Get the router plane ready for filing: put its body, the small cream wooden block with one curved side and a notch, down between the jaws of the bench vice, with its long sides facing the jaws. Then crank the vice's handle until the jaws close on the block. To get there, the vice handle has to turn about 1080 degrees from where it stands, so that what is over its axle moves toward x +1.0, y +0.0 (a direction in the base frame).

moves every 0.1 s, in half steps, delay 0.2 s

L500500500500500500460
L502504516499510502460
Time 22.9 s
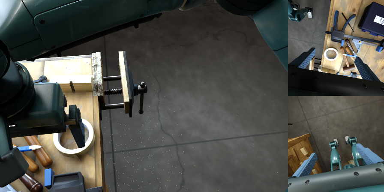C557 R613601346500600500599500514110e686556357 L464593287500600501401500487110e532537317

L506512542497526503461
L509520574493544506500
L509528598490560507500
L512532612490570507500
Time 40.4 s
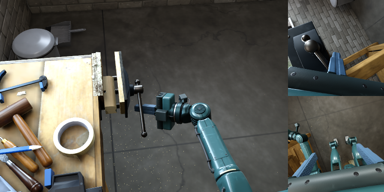C557 R613601346500600500599500514110e686556357 L500682357410532528509579439000e565649269

L477418577
L475444601
L482490606
L486530601
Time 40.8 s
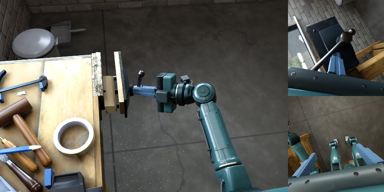C557 R613601346500600500599500514110e686556357 L498662364409532527509578439000e563648276

L491564579
L495588555
L502604516
L505604478
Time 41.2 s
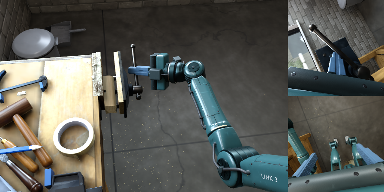C557 R613601346500600500599500514110e686556357 L494667384409531527509579439000e561641297

L511590441e496518463
L512566413
L510528397
L509490390
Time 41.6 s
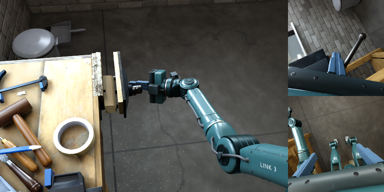C557 R613601346499600500599500514110e686556357 L495686383409530527508579439000e560640300

L507450400
L503418423e501512400
L497396457e493502438
L490384493
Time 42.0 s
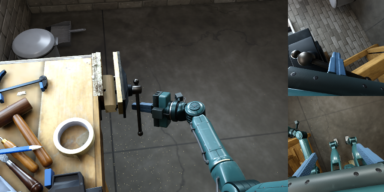C557 R613601346500600500599500514110e686556357 L498688360409532528509579439000e562648274

L483392534
L477408566
L475438592
L479476607
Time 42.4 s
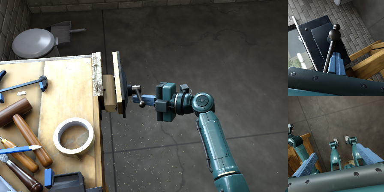C557 R613601346500600500599500514110e686556357 L499669357409532528509579439000e561648269

L487520604
L490554592
L495576561
L499588532
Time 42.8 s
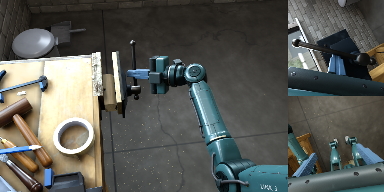C557 R613601346500600500599500514110e686556357 L493663379409531526509579439000e559643291

L504580506
L504564491
L504548482
L501534483
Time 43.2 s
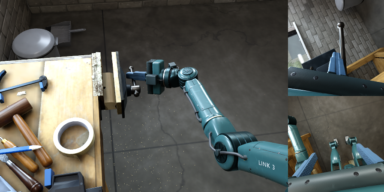C557 R613601346500600500599500514110e686556357 L493679387409530527508579439000e559637303

L501520487
hold
hold
L498506495
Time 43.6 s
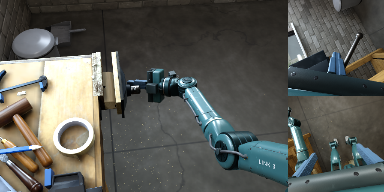C557 R613601346499600500599500514110e686556357 L493686384409530528508579440000e559637303

L499510493
L500512489498498499500
L501514487
L499516487
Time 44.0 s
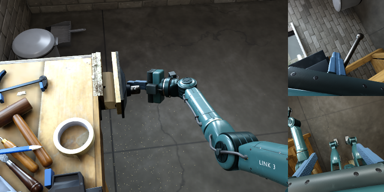C557 R613601346499600500599501514110e686556357 L493686384409530528508579440000e559637303

L500518485
L501520483
L501520483
L502522481497498497500
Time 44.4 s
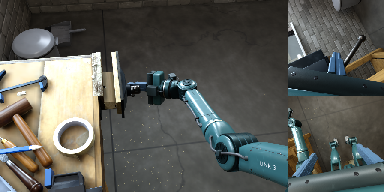C557 R613601346499600500599501514110e686556357 L493687383409530528508579439000e559638302

L499502502498500499500
L498502504
hold
L499500497501498498500
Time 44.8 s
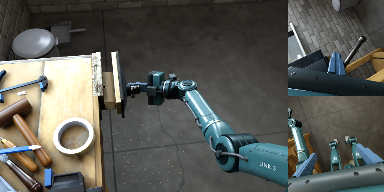C557 R613601346499600500599500514110e686556357 L493688383409530528507579439000e559638302

hold
hold
L507488503
L521474507
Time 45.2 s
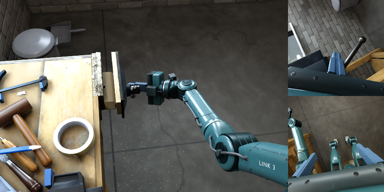C557 R613601346500600500599500514110e686556357 L493688383409531527508579439000e560638303

L545462502
L565458496500500500540
L577464503500500500540
L578468517499500502540
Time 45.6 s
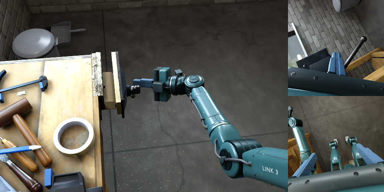C557 R613601346500600500599500514110e686556357 L500682383409531527509579439000e563640300

L571472518499498502540
L560472513500498500540
L543476506500500500540e518502499
L527482503500500500540
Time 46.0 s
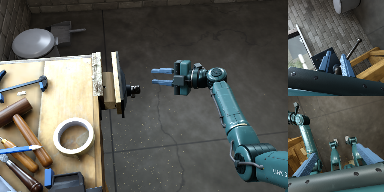C557 R613601346500600500599500514110e686556357 L516675386409531527509578439032e572642298

L513490501500500500540
L504496502500500500540
L500500500500500500540
L498500499500500500538
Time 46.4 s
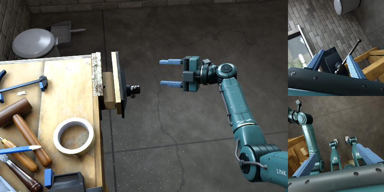C557 R613601346500600500599500514110e686556357 L522672387409531527509578439068e575643298

hold
hold
hold
hold
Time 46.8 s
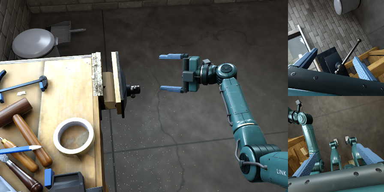C557 R613601346500600500599500514110e686556357 L522672386409532527509578439104e575643298

hold
hold
hold
hold
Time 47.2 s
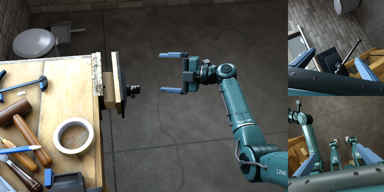C557 R613601346500600500599500514110e686556357 L522672386409532527509578439110e575643298

hold
hold
hold
hold
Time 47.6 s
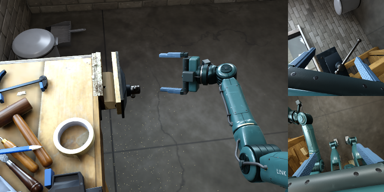C557 R613601346500600500599500514110e686556357 L522672386409532527509578439110e575643298

done
